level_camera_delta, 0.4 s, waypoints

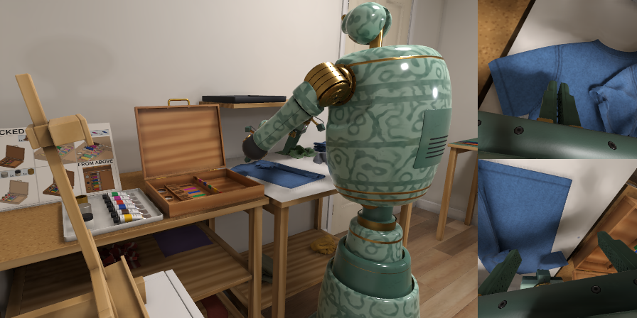R 212 232 1195, -34 93 16, -42 0 -91, 110. L 43 330 1389, -41 77 49, 77 0 64, 4. Base. Camera 397, 0 23 97, 100 0 0

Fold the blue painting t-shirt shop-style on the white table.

R502536493493516489453 L493502493499492499526 B500500500
